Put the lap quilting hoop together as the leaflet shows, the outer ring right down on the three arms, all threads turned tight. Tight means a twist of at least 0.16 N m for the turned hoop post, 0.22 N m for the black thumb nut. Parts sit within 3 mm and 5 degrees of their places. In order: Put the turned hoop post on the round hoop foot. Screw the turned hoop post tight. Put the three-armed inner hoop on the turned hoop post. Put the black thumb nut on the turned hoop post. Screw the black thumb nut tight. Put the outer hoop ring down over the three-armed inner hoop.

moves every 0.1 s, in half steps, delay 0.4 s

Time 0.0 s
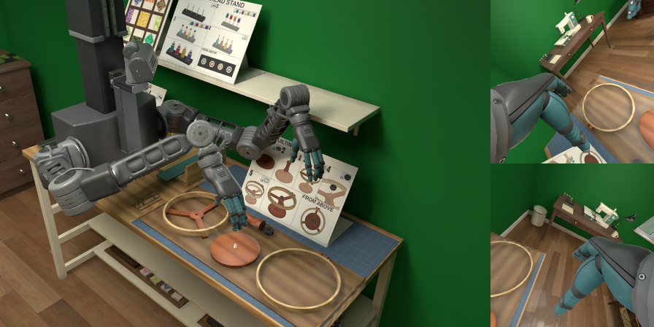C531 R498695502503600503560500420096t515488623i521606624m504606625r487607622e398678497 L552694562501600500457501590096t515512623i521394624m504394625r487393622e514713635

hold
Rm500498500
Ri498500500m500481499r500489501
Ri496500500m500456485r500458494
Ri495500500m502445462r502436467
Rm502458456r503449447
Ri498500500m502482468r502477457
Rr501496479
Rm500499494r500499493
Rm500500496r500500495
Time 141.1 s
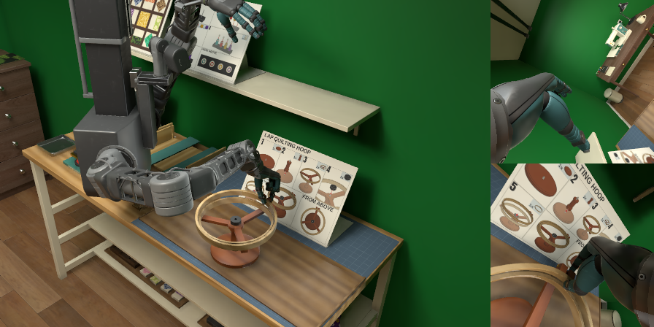C531 R528738580511597478576506565010t515528624i516560625m507545563r490543556e462675495 L505596575557582500447537577096t515512623i521394624m504394625r487393622e448627657

R500500500t501525491i504477491
Rt501520494i503482494
Rt501516495i503485495
Rt500513496i502487496
Rt500511497i502489497
Rt500510498i501490497
Rt500509498i501492498
Rt500508498
R502502500500502502500m500500501r500499501
Rt500507498i501493498
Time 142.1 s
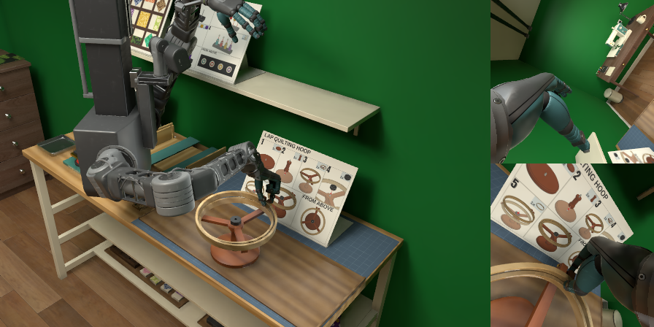C531 R528739580511597478576507565011t515528624i516561626m507545563r490543556e462676496 L505596575557582500447537577096t515512623i521394624m504394625r487393622e448627657

R500500500500502500500r500499502
Rm499499501
R500500500m499499502
hold
Rm500500501r500500501
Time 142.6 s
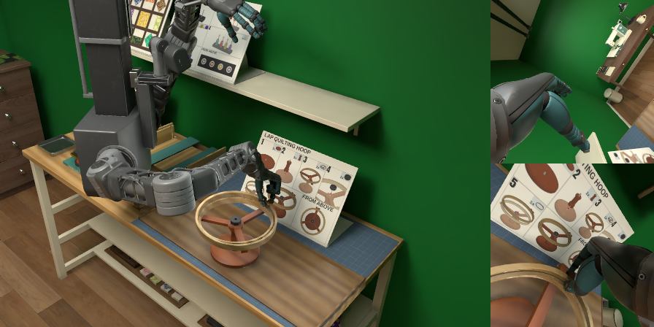C531 R528740580510597477576507564011t515527624i515561626m507545564r490542556e462676496 L505596575557582500447537577096t515512623i521394624m504394625r487393622e448627657

Rt500506499i501495499
Rt500502500i500498500r499500500
R500498500t500499500i500501500r500500499
Rt500497500i500503500
Rt500495500i500505500
Rt500492500i500511499m500499503r500499504
Rt500497500i499508499m500499505r500499505
Rt500500499m500500504r500499506
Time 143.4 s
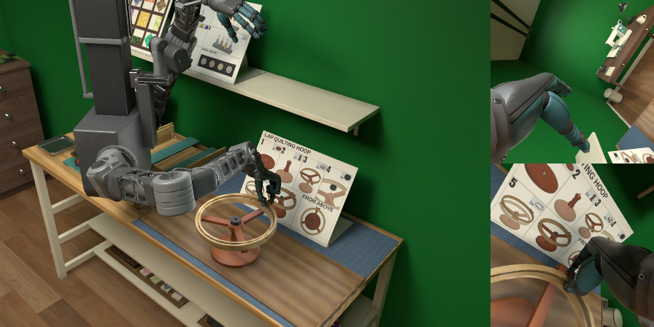C531 R528739580510597477577507564013t515525625i515563626m506544565r490542558e462676496 L505596575557582500447537577096t515512623i521394624m504394625r487393622e448627657

R500498500t500498500i500505500m500500505r500499505
R500490500t500485500i500516500m500500502
R500480500t500484500i500516500m500500502
R496464499502500499500m500500502r500500501
R492452498505498495500t500495500
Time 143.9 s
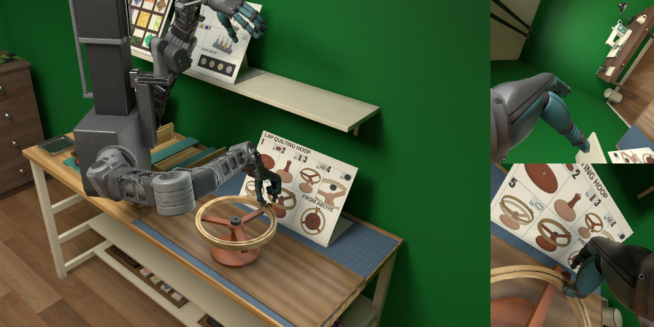C531 R528739580510597477577507564022t515521624i515573625m506543570r490541563e462676496 L505596575557582500447537577096t515512623i521394624m504394625r487393622e448627657

R485446494511496488500
R477446492518494484500e453498457
R471448491523494483500
R470448488523494481500
R472448489524492479500
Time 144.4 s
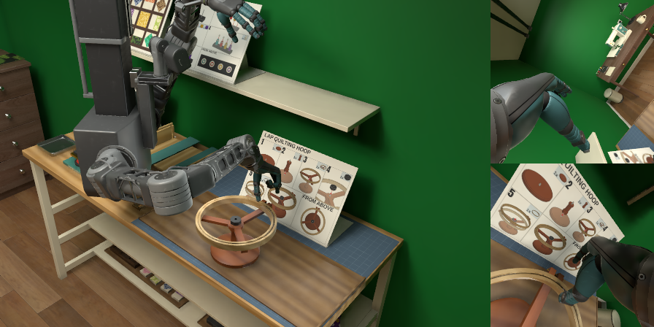C531 R528731580513597480576503565047t515504624i515589625m506543574r490540566e460674495 L505596575557582500447537577096t515512623i521394624m504394625r487393622e448627657

R471452491521492481500
R477462492518494486500
R487474495513496491500
R494486499
R498496500502500499500
